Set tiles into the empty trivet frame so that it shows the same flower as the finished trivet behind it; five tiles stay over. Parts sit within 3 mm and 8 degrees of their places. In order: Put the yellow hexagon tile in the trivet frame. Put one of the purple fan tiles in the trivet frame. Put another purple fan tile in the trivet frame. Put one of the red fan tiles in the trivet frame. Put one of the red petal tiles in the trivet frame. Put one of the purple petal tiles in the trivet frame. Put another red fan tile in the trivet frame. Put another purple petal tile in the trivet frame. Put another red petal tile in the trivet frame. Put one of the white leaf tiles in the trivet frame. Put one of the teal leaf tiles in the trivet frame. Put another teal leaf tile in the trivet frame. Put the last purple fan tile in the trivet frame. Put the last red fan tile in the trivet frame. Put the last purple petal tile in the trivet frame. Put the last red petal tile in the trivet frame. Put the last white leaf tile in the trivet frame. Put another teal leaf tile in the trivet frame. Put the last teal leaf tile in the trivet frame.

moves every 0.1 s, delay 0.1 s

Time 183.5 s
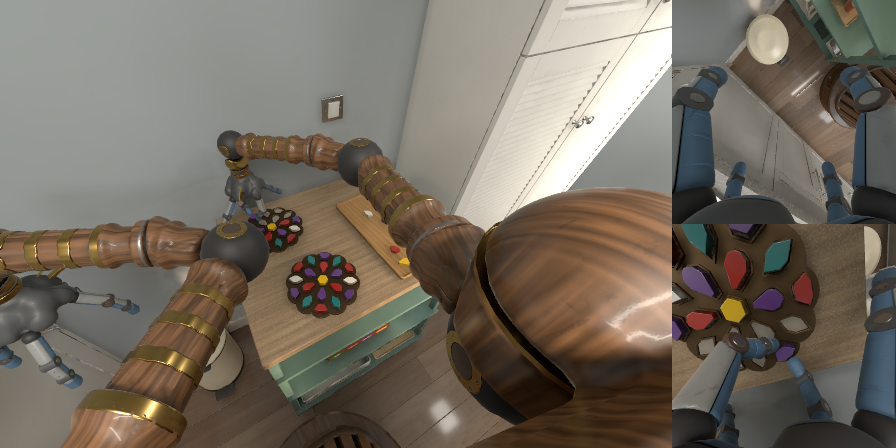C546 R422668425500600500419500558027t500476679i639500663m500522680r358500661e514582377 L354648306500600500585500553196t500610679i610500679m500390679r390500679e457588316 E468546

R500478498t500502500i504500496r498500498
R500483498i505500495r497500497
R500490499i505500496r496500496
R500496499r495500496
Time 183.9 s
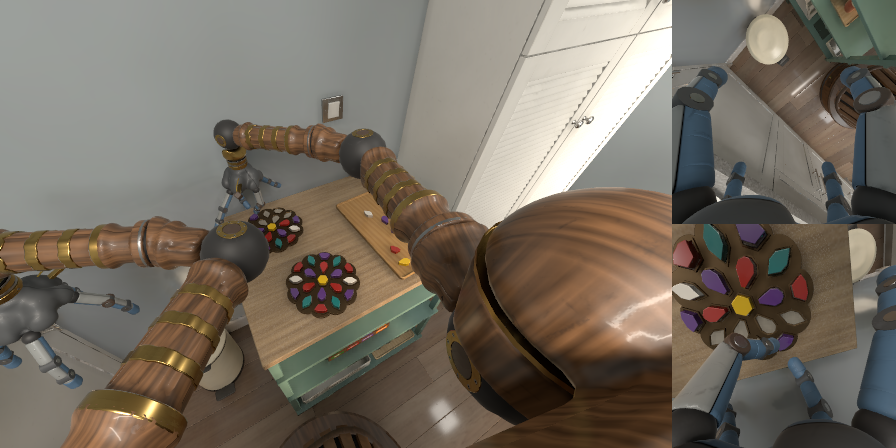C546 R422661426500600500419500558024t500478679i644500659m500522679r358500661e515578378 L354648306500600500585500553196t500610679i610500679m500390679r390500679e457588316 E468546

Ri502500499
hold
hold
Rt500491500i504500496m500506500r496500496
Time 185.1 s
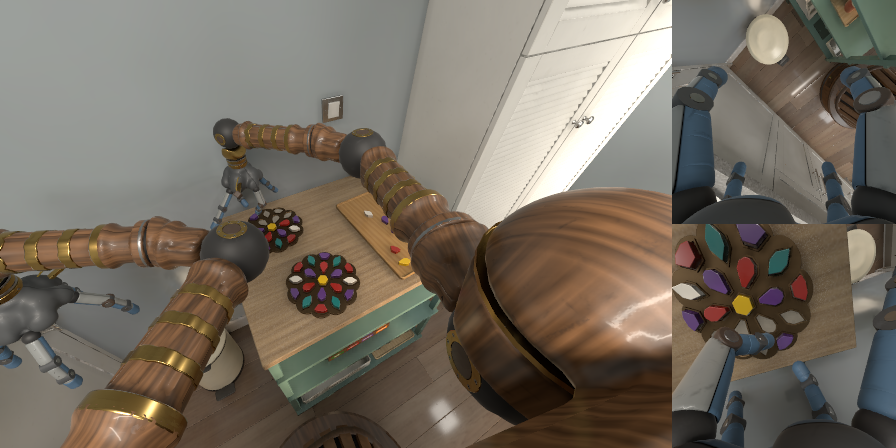C546 R422661426500600499419500558045t500468679i652500651m500532679r382500678e515578378 L354648306500600500585500553196t500610679i610500679m500390679r390500679e457588316 E468546

Rr514500506
Rr514500506
Rr514500505
R501499498r514500505
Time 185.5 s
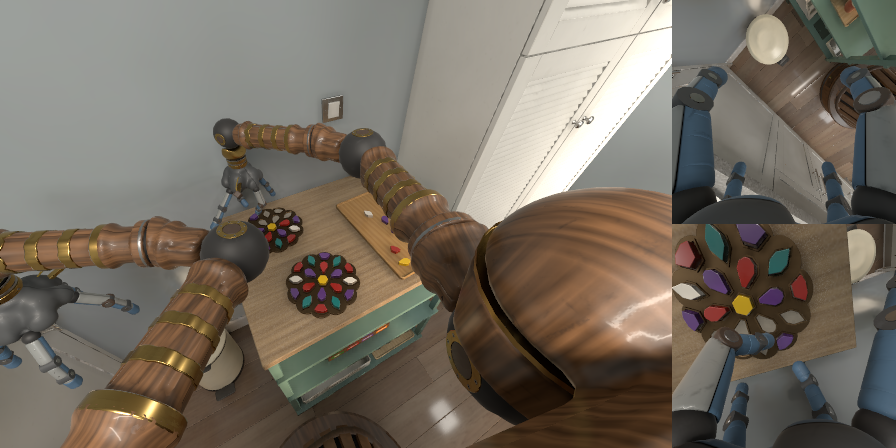C546 R422661426500600499419500558045t500468679i653500651m500532679r398500685e515578378 L354648306500600500585500553196t500610679i610500679m500390679r390500679e457588316 E468546

R505501497500498500500r515500504
R511503495500496500500r515500504
R521502492500492500500r515500503
R530500490500488500500r515500502
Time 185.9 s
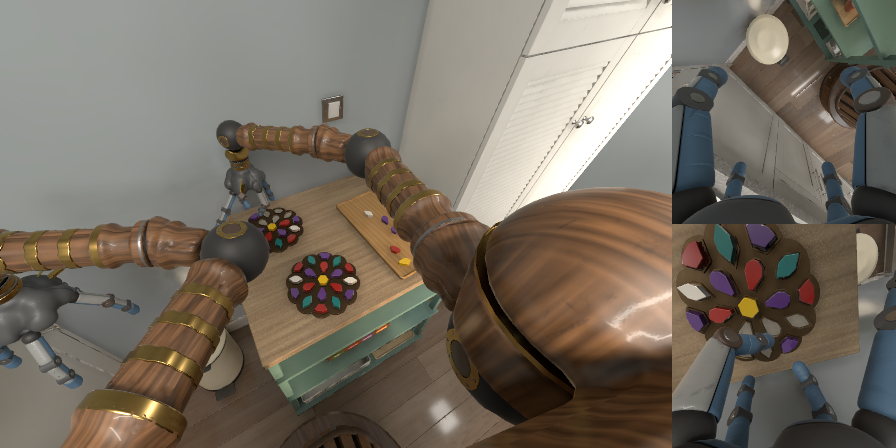C546 R427662424500600500415500553045t500468679i653500651m500532679r415500690e522579379 L354648306500600500585500553196t500610679i610500679m500390679r390500679e457588316 E468546

R539499488500485500500r515500502e539498507
R544499486500483500500r515500501
R546498485499483500500r515500501
R545498485499483500500r515500500
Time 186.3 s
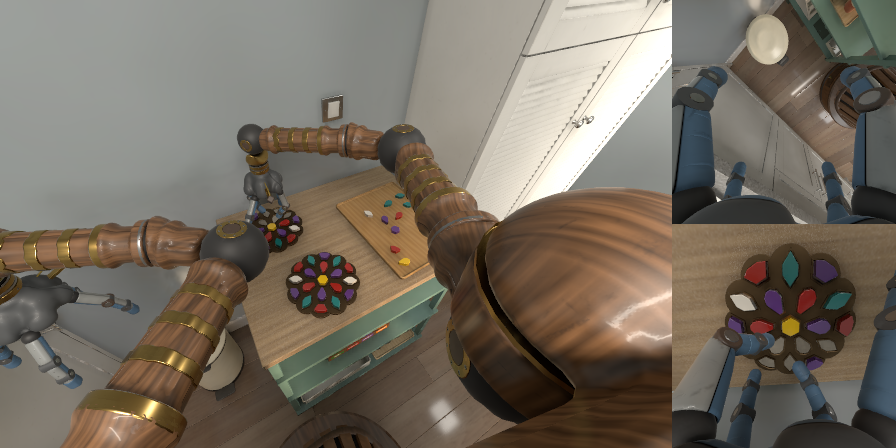C546 R445662418500600500405500530045t500468679i653500651m500532679r434500691e543578382 L354648306500600500585500553196t500610679i610500679m500390679r390500679e457588316 E468546

R545499485499482500500r515500499e542498499
R545499485499482499500r515500499
R545498486500482499500r515500498
R546499486500482499500r515500498
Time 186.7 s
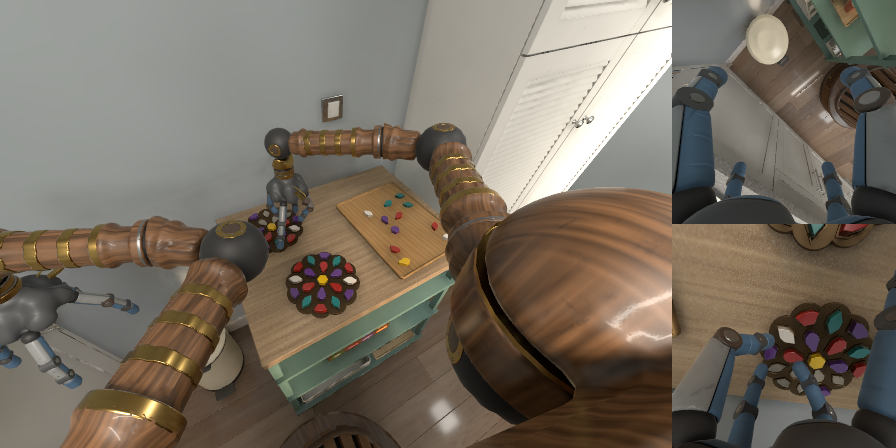C546 R465662412500600501400500503045t500468679i653500651m500532679r452500690e564577380 L354648306500600500585500553196t500610679i610500679m500390679r390500679e457588316 E468546

R546499485499482500500r515500497e540498491
R545499485499482500500r514500497e540496489
R545499485499483499500r514500496e540497487
R545499485499483499500r514500495e540497485
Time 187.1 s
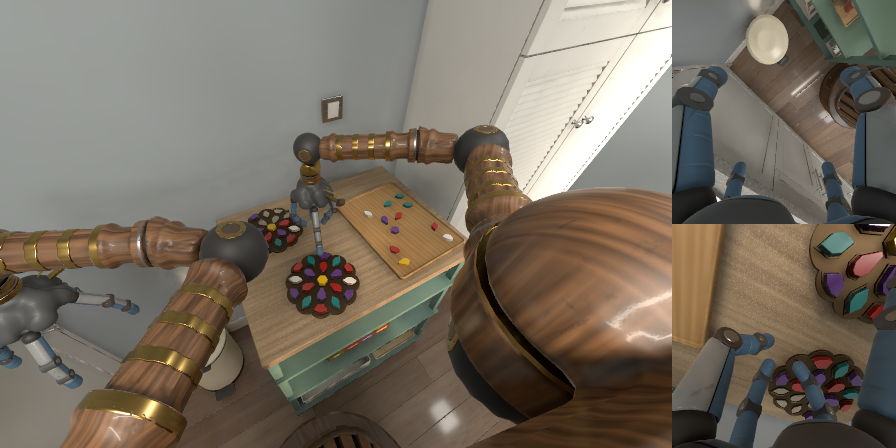C546 R485662406500600500403500476045t500468679i653500651m500532679r469500687e584575374 L353648307500600500585500553196t500610679i610500679m500390679r390500679e456588316 E468546

R545499485500482499500r514500495e540496483
R546499485500482499500r514500494e537495482
R546499486499483499500r513500494e537495480
R545498486499483500500r513500493e536495478
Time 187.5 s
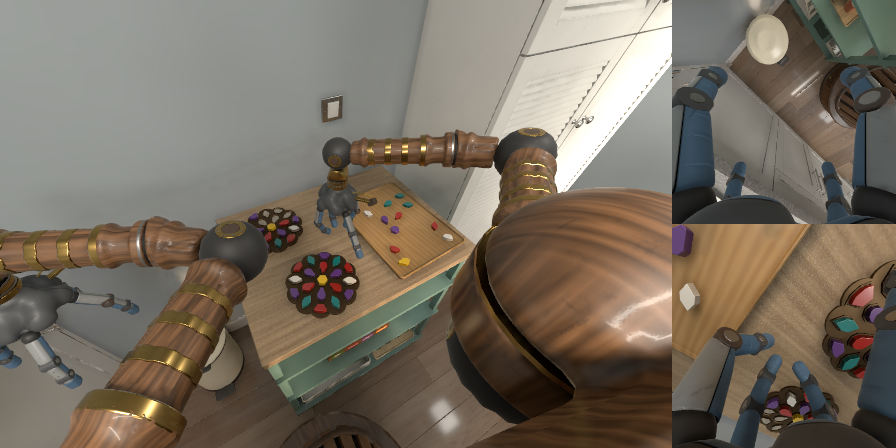C546 R505662400500600500413500451045t500468679i653500651m500532679r486500680e602573366 L353648307500600500585500553196t500610679i610500679m500390679r390500679e456588316 E468546

R545499485499483500500r513500493e535496476
R545499485500482499500r512500492e535495474
R545499485500482499500r512500492e534493473 Le500501500
R545499485500483500500r512500492e533493470
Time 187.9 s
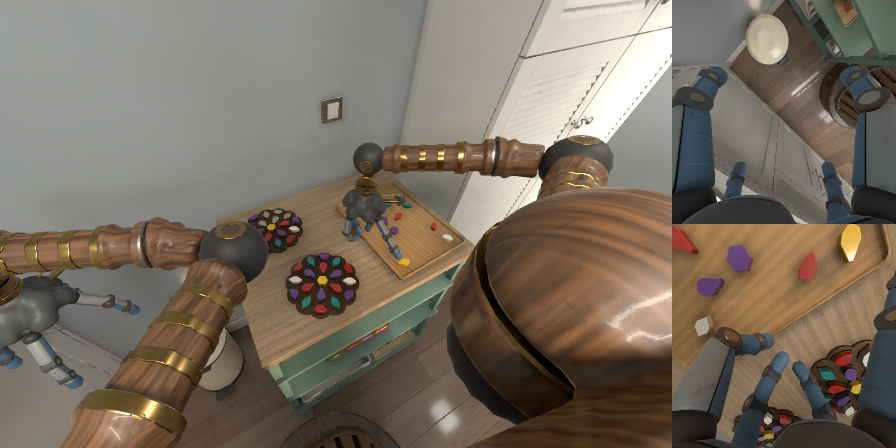C546 R525663394500600500430500429045t500468679i653500651m500532679r501500671e619570353 L353649307500600500585500553196t500610679i610500679m500390679r390500679e456588316 E468546

R545500485500483500500r511500491e531493469
R544502485500483499500r511500491
R538504487499485499500r509500492
R530504490499488500500r507500493
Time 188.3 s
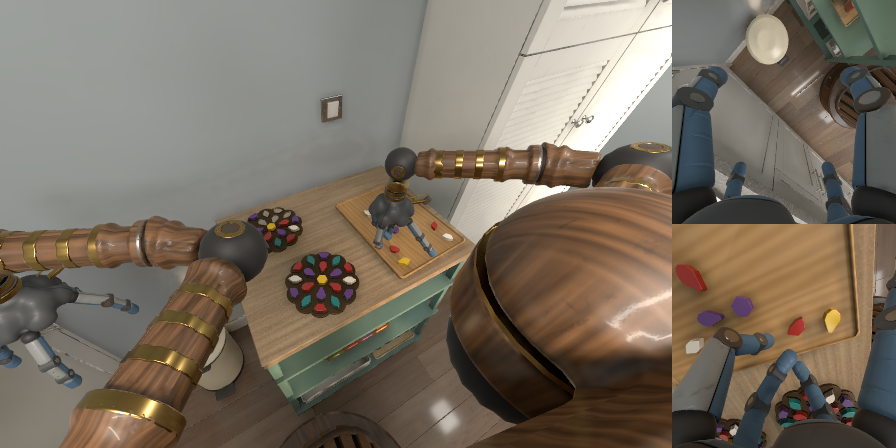C546 R544663389500600500450500414045t500468679i653500651m500532679r514500661e632567339 L353648307500600500585500553196t500610679i610500679m500390679r390500679e455588316 E468546

R517503494500493500500r504500495
R507501497500497499500r503500496
Rr502500496
Rr502500496
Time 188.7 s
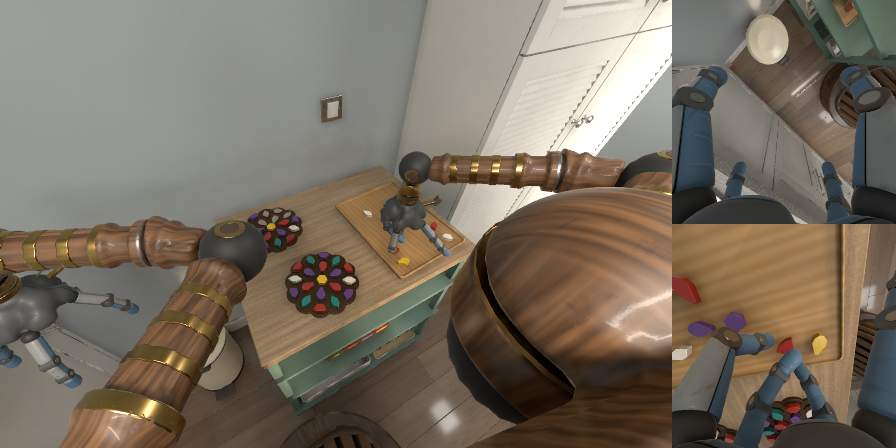C546 R549664387500600500456500410045t500468679i653500651m500532679r519500655e635567335 L353648307500600500585500553196t500610679i610500679m500390679r390500679e455588316 E468546

Rr502500496
Rr501500496
R500499498t500510500m500494501r501500496
Rr501500496
Rr502500496
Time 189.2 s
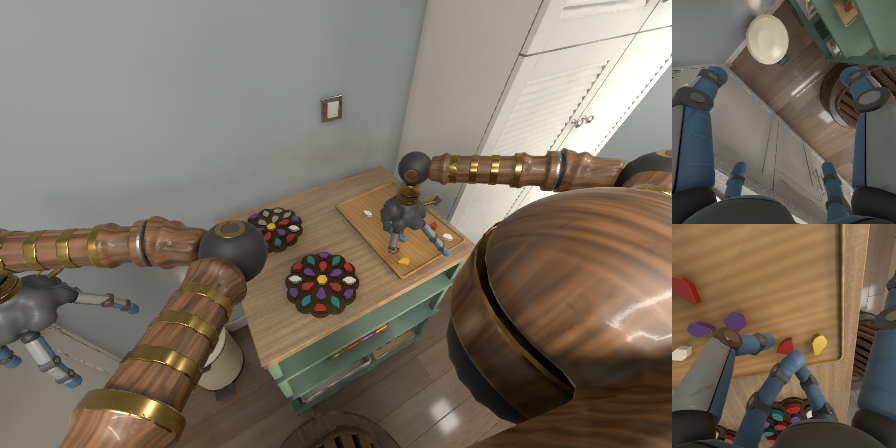C546 R549664387501600500456500410038t500472679i653500651m500530679r521500649e635567335 L353648307500600500585500553196t500610679i610500679m500390679r390500679e455588316 E468546

Rm500493499r502500495
Rm500495499
Rr501500496
Rr501500496
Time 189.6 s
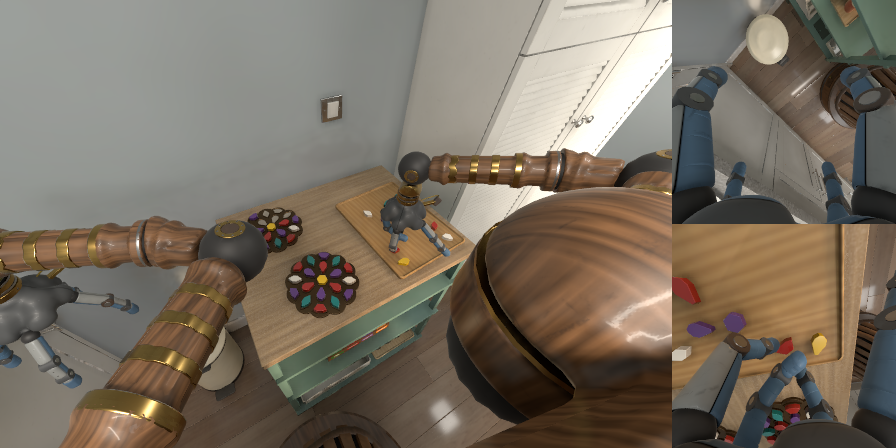C546 R549664387501600500456500410026t500477679i653500651m500523679r523500643e635567335 L353648307500600500585500553196t500610679i610500679m500390679r390500679e456588316 E468546

Rr501500496
Rr501500496
Rr501500496
Rr501500496
Rr500500496
Rr500500496
R500500498r500500496
R499505496500501500500r500500496
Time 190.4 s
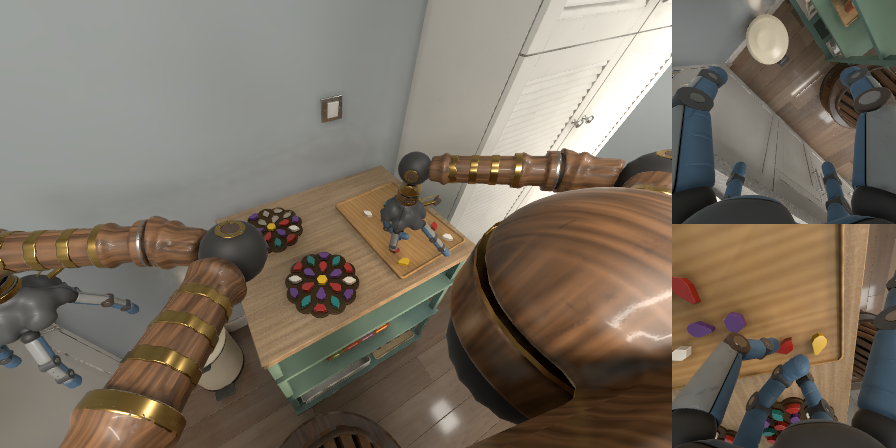C546 R549665387501600500456500410025t500478679i653500651m500522679r525500634e635567335 L353648307500600500585500553196t500610679i610500679m500390679r390500679e456588316 E468546

R498511495500503500500r500500495
R498513496r500500495
R499511498r500500495
R500506499
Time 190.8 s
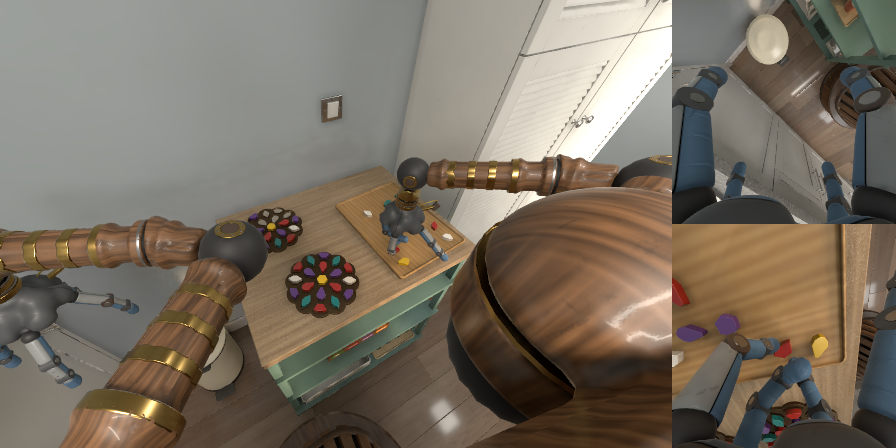C546 R548669386500600499453500412025t500478679i653500651m500522679r525500628e634571335 L353648307500600500585500553196t500610679i610500679m500390679r390500679e456588316 E468546

R500503498
hold
Rt500501499
R500499499t500502498
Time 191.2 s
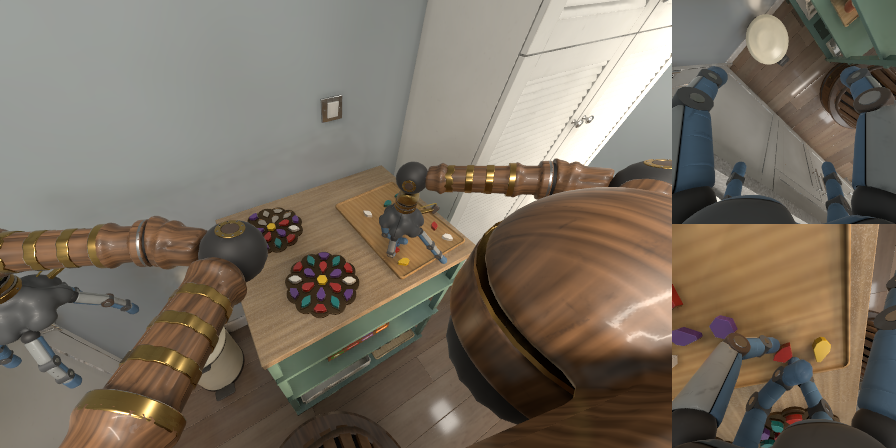C546 R548671386501600500453500412024t500479678i653500651m500522679r525500625e634571335 L353648307500600500585500553196t500610679i610500679m500390679r390500679e455588316 E468546

Rt500503498
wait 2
Rm500494500
hold
Rm500494500
Rt500501499m500494500
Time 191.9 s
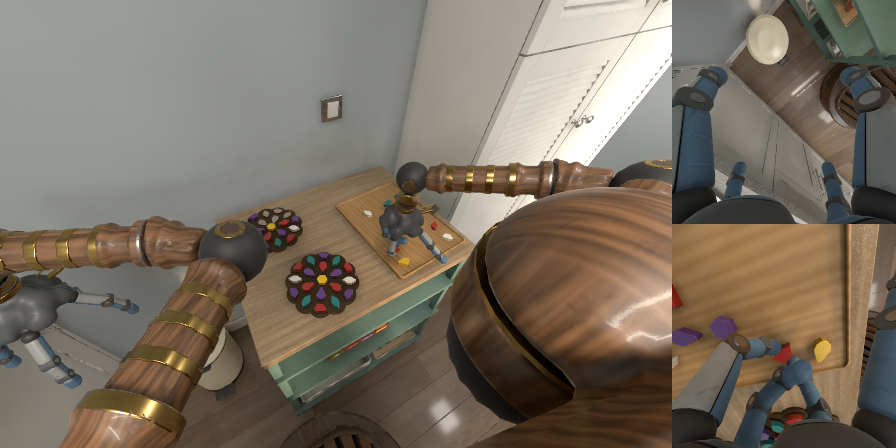C546 R548671386501600500453500411019t500480677i653500651m500519679r525500625e634571335 L353648307500600500585500553196t500610679i610500679m500390679r390500679e456588316 E468546

Rt500503497
Rm500494499
Rt500504496m500492497
Rt500506495m500490495
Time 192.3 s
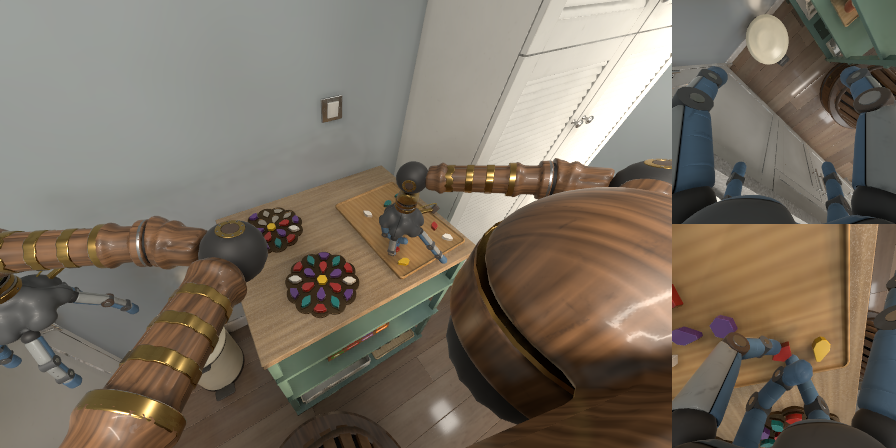C546 R548671386500600500453500411017t500480676i653500651m500517681r525500625e634571335 L353648307500600500585500553196t500610679i610500679m500390679r390500679e456588316 E468546

Rt500509494
hold
hold
R500492499t500506496m500498498
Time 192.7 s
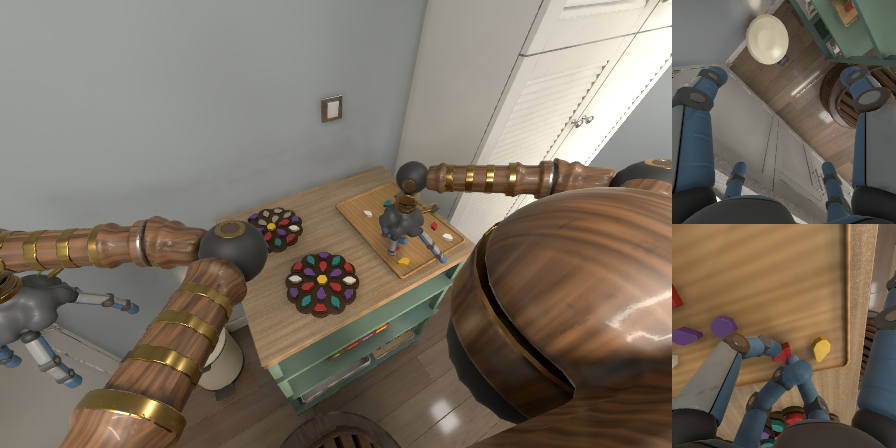C546 R548671386500600499453500411015t500482673i653500651m500517681r525500625e634571335 L353648307500600500585500553196t500610679i610500679m500390679r390500679e456588316 E468546

R499485499e500491501
R494482501t500506495e498487505
R487482504501499500500t500506495m500492496
R477486509500497500500t500505497m500487494
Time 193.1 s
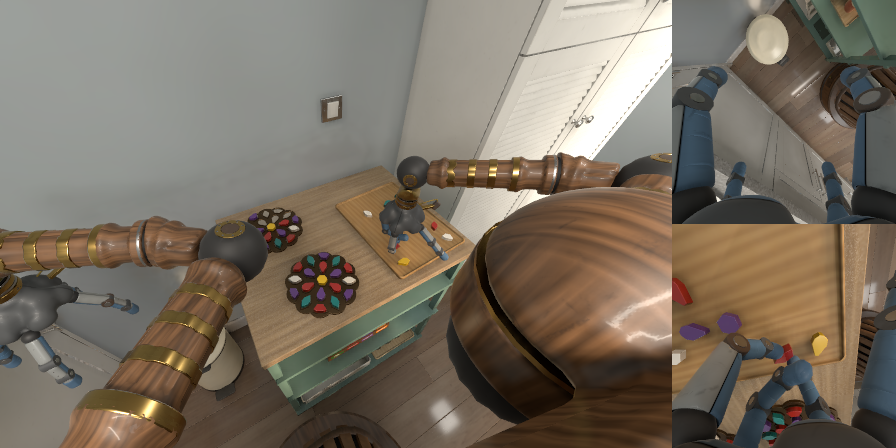C546 R547665387500600500454500411015t500486670i653500651m500521682r525500625e633567337 L353648307500600500585500553196t500610679i610500679m500390679r390500679e455588316 E468546

R467491514500496500500t500504498
R458496518500495500500
R452498521500495500500
R450499522500495500500e458506539
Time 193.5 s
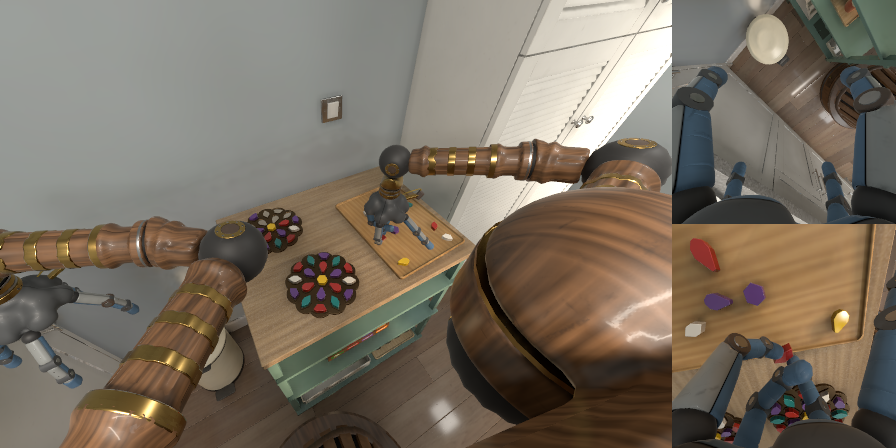C546 R531662394500600500459500409015t500486671i653500651m500520681r525500625e620569352 L353648307500600500585500553196t500610679i610500679m500390679r390500679e456588316 E468546

R450499521501495500500e455502537
R450499521501495500500
R450498521501494501500
R450498522501494501500
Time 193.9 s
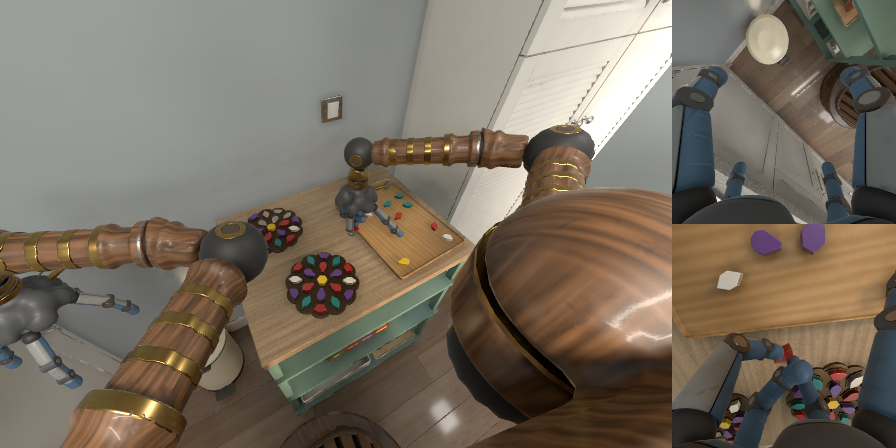C546 R510662404501600499467500406014t500486671i653500651m500520681r525500625e601570366 L353648307500600500585500553196t500610679i610500679m500390679r390500679e456588316 E468546

R450499522501495500500e451506525
R450499522501495500500e448504523
R450498521501495501500e448503520
R450499521501495501500e447506517
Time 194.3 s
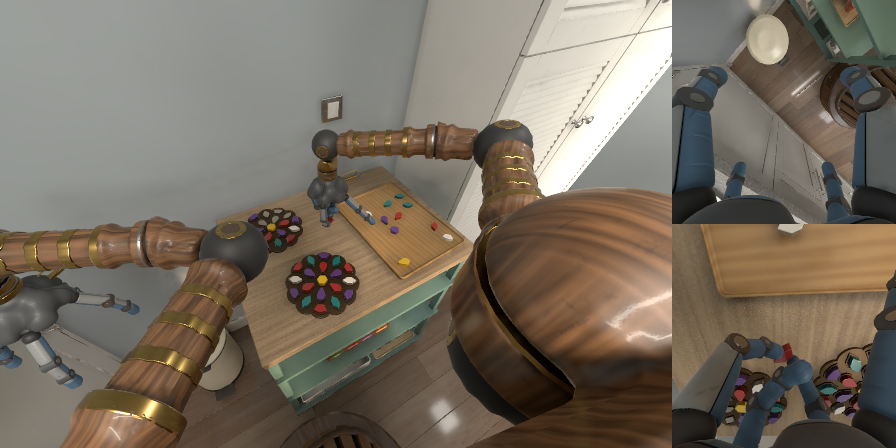C546 R488663414501600499475499403015t500486671i653500651m500520681r525500625e579572376 L353649306500600500585500553196t500610679i610500679m500390679r390500679e456589316 E468546

R451499522501494501500e447506514
R451498522501494501500
R450499521502495500500
R450503521502495500500
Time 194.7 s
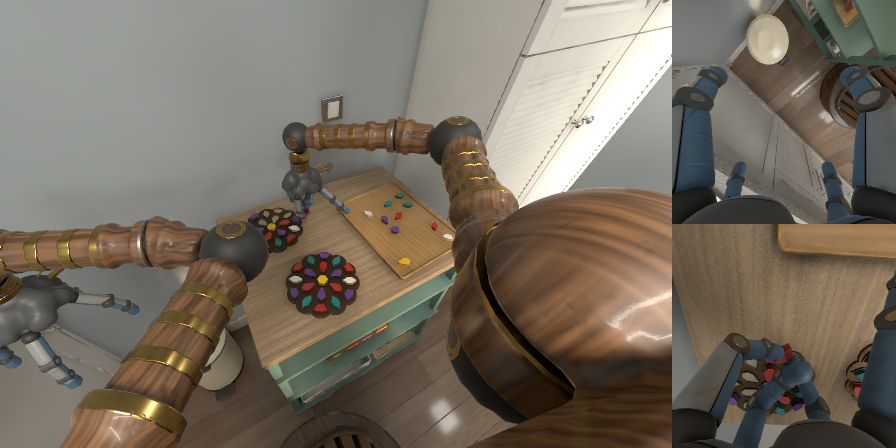C546 R466662424500600499483499401014t500486671i653500651m500520681r525500625e556574381 L354648306500600500585500553196t500610679i610500679m500390679r390500679e457588316 E468546

R452507521501495500500e440509501
R459508519501496501500e445508499
R467507514502496501500
R481504508
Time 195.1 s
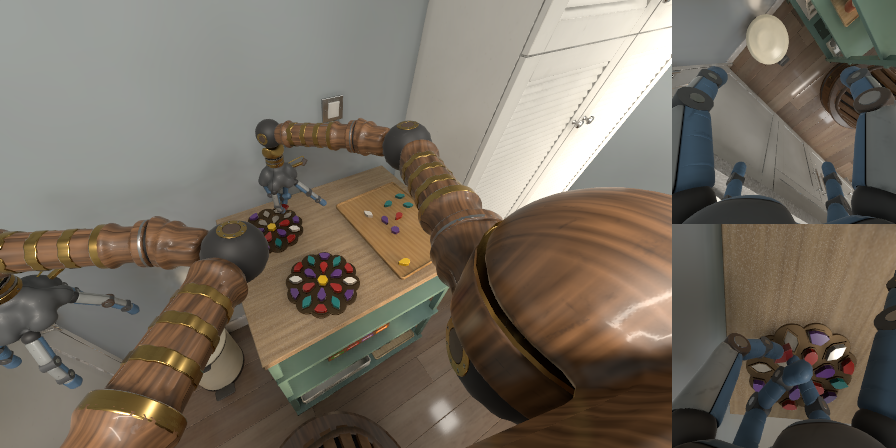C546 R447666433501600498490498400015t500486671i653500651m500520681r525500625e533577381 L354648306500600500585500553196t500610679i610500679m500390679r390500679e457588316 E468546

R492500503
R499499501
hold
hold
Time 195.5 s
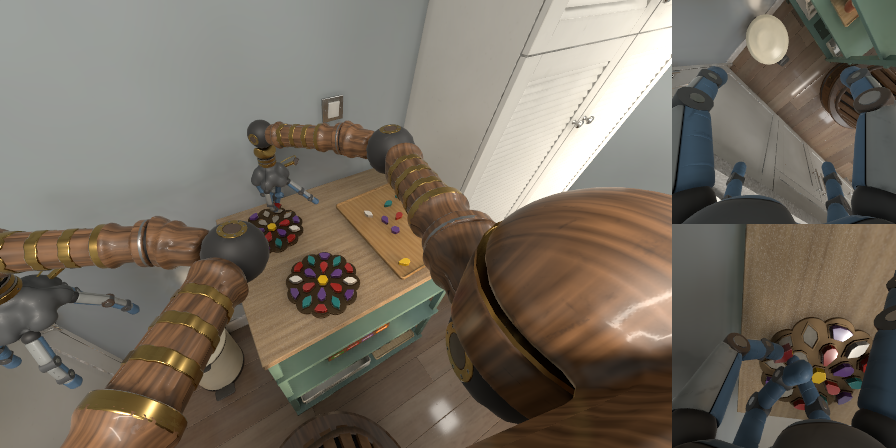C546 R443667435500600500492500400014t500486671i653500651m500520681r525500625e531578381 L354648306500600500585500553196t500610679i610500679m500390679r390500679e457588316 E468546

hold
R504496499
R510494499
R519493500
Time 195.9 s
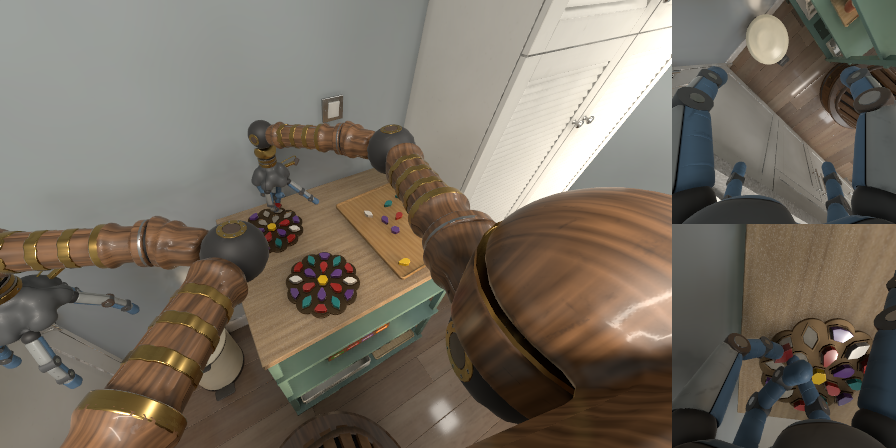C546 R444666435500600500492500400015t500486671i653500651m500520681r525500625e534577381 L354648306500600500585500553196t500610679i610500679m500390679r390500679e457588316 E468546

R528494502
R535499503e527499501
R538505502e529501500
R534507501e525504499
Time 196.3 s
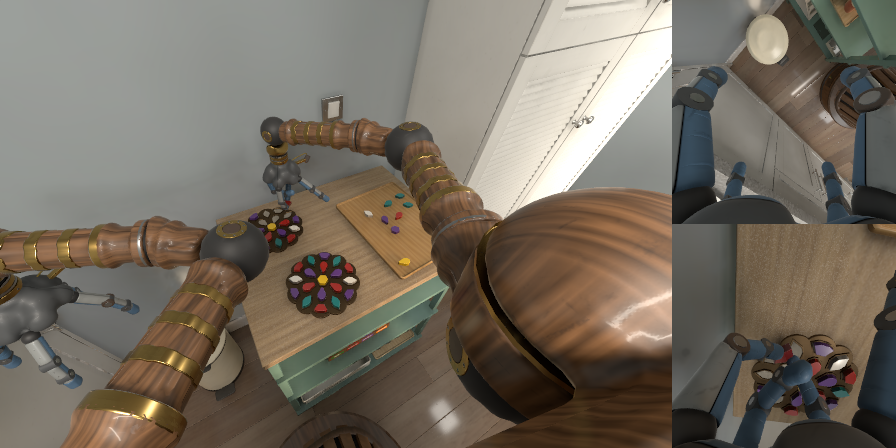C546 R457665437500600501492501400014t500486671i653500651m500520681r525500625e547576382 L354648306500600500585500553196t500610679i610500679m500390679r390500679e457588316 E468546

R527505501
R516503500
R507501499
R501504498
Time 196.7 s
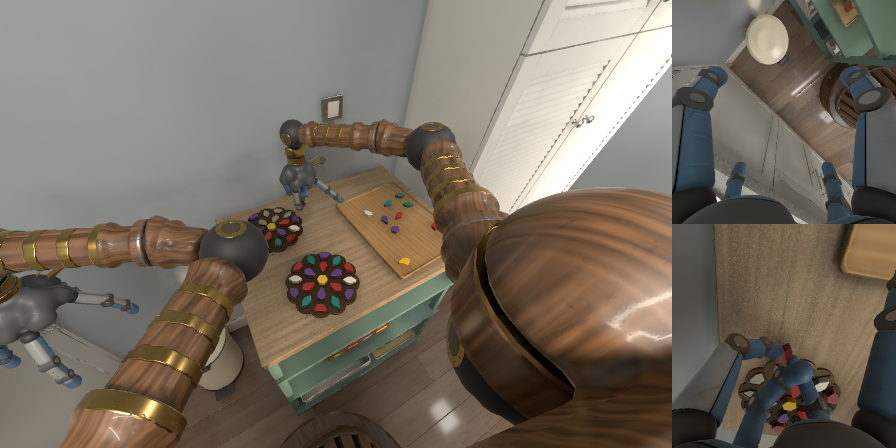C546 R467667438500600500492500400015t500486671i653500651m500520681r525500625e554577381 L353648306500600500585500553196t500610679i610500679m500390679r390500679e456588316 E468546

R500508499
R500509499
R500506499
R500504498
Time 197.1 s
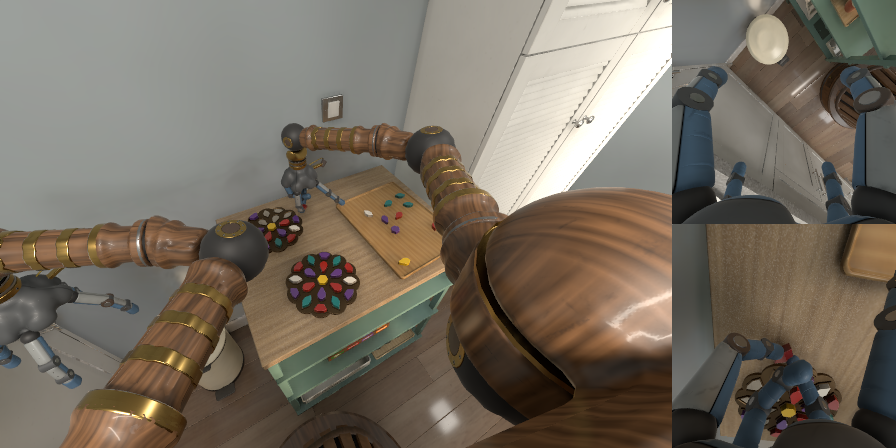C546 R467671438500600500492500400014t500486671i653500651m500520681r525500625e553579381 L354648306500600500585500553196t500610679i610500679m500390679r390500679e457588316 E468546

R500503498
hold
hold
Rt500491500m500506500
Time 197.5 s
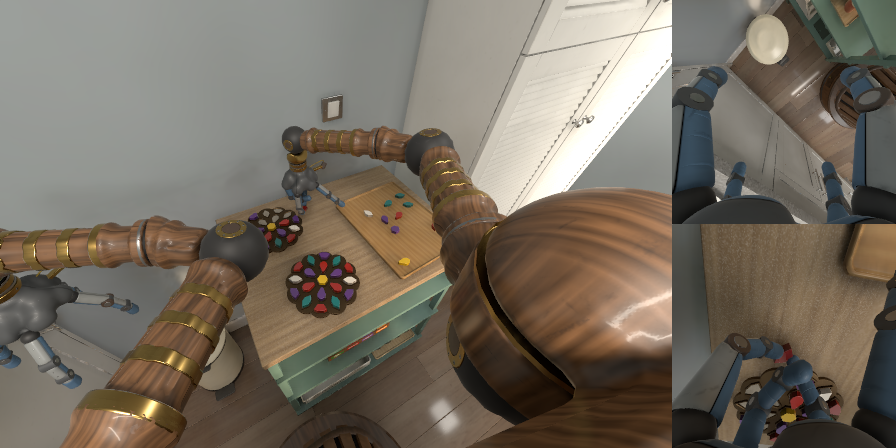C546 R467672438500600500492500400014t500485671i653500651m500520681r525500625e553580381 L354648306500600500585500553196t500610679i610500679m500390679r390500679e457588316 E468546

Rt500490501
Rt500490501
Rt500490501m500506500
Rt500488502m500506500
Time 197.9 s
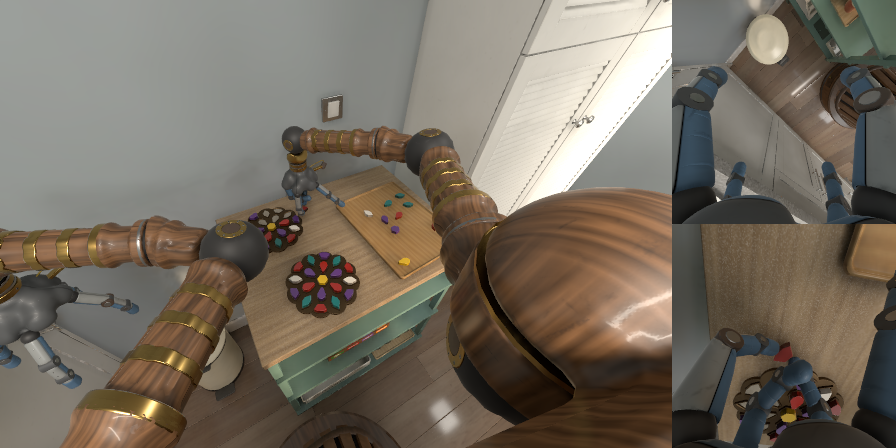C546 R467672438500600500492500400030t500475672i653500651m500524681r525500625e553580381 L354648306500600500585500553196t500610679i610500679m500390679r390500679e457588316 E468546

Rt500489502m500506500
Rt500497499m500506500
Rt500499499m500506499
Rt500493505m500506499
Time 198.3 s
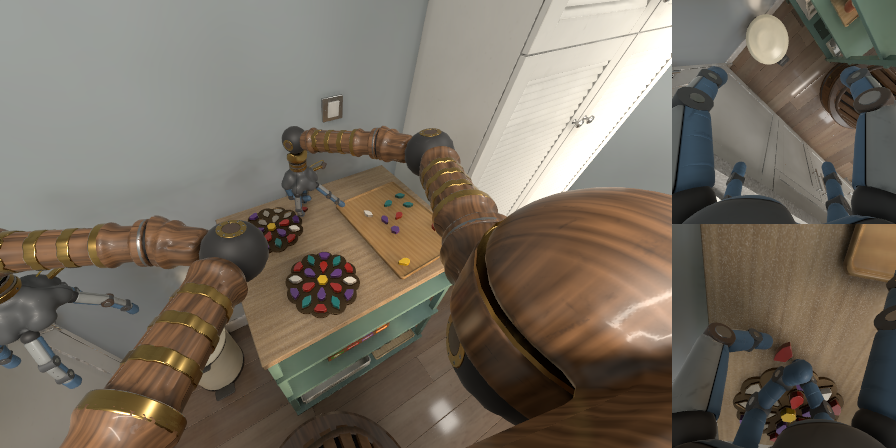C546 R467672438500600500492500400046t500466673i653500651m500531681r525500625e553580381 L354648306500600500585500553196t500610679i610500679m500390679r390500679e457588316 E468546

Rm500506499
Rm500506499
Rm500506499
Rt500508502m500494501
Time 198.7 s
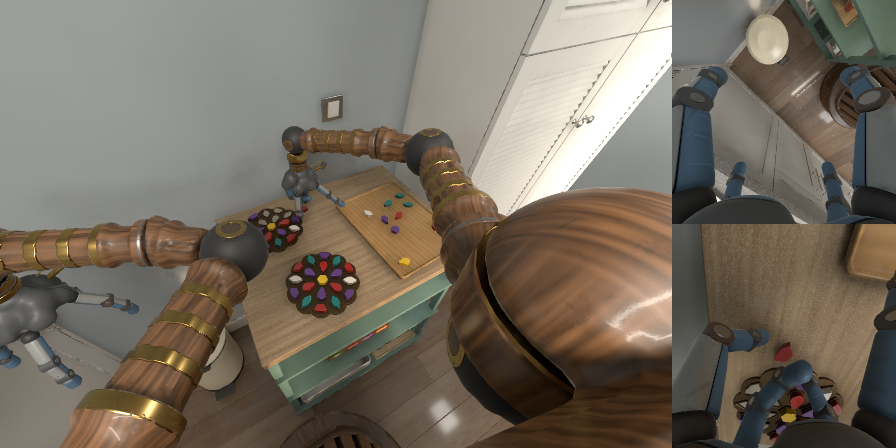C546 R467672438500600500492500400060t500458678i653500651m500537679r525500625e553580381 L354648306500600500585500553196t500610679i610500679m500390679r390500679e457588316 E468546

Rm500494501
Rt500508502
Rt500511500m500494501
Rt500512498m500494500
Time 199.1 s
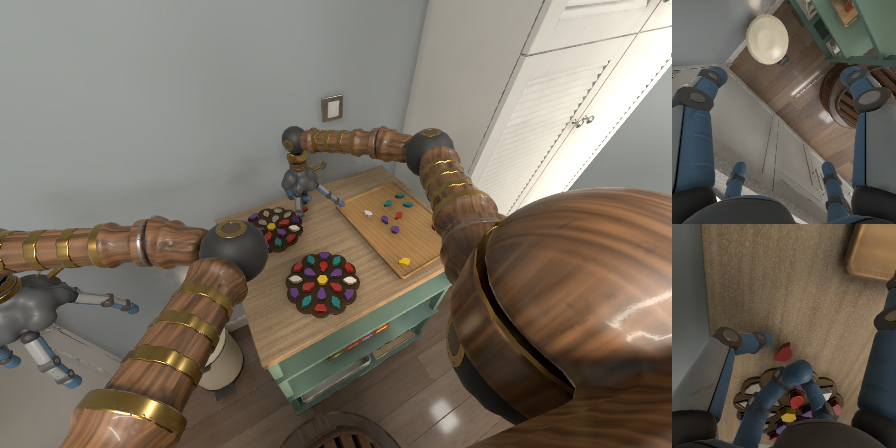C546 R467672438500600500492500400046t500467681i653500651m500533680r525500625e553580381 L354648306500600500585500553196t500610679i610500679m500390679r390500679e457588316 E468546

Rm500493500
Rm500492498
hold
hold
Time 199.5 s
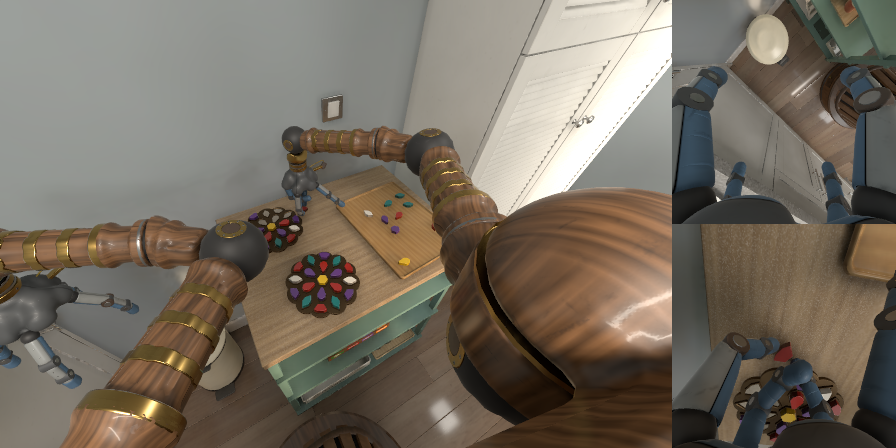C546 R467672438500600500492500400027t500477679i653500651m500524680r525500625e553580381 L354648306500600500585500553196t500610679i610500679m500390679r390500679e457588316 E468546

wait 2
Rt500502499
Rt500503498
hold
R500500498500499500500
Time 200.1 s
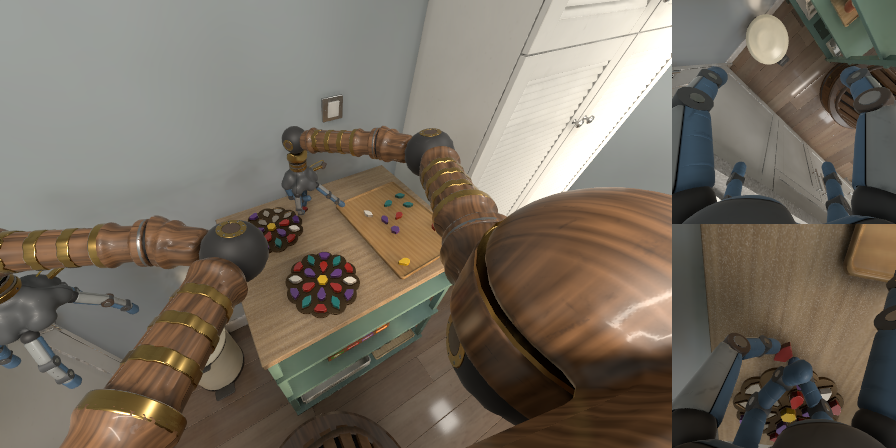C546 R467672438500600500492500400023t500480677i653500651m500522679r525500625e553580381 L354648306500600500585500553196t500610679i610500679m500390679r390500679e457588316 E468546

R500500497
R500500497500499500500
hold
hold
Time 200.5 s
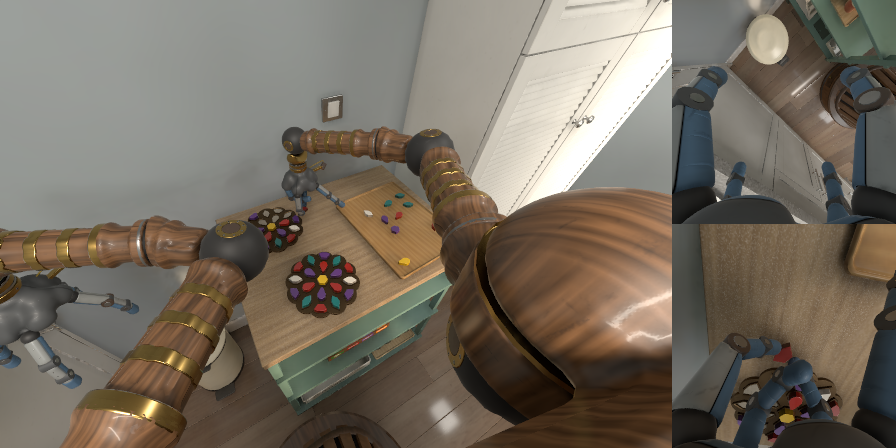C546 R467673437500600500493500400023t500480677i653500651m500522679r525500625e553580381 L354648306500600500585500553196t500610679i610500679m500390679r390500679e457588316 E468546

hold
Rt500498500
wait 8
Rm500495500
hold
hold
hold
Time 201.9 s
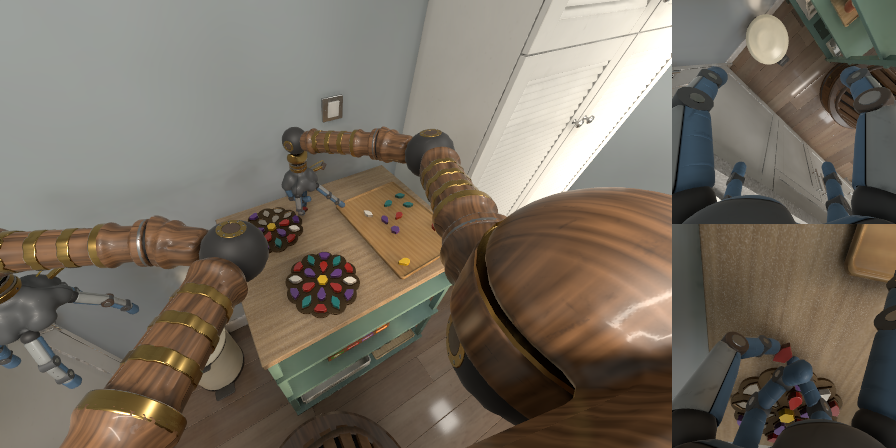C546 R467673437500600500493500400020t500479677i653500651m500519679r525500625e553580381 L354648306500600500585500553196t500610679i610500679m500390679r390500679e457588316 E468546

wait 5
Rm500497500
hold
Rm500496499
Rt500503497m500494499
Rm499493498
Rt500503497m499493498
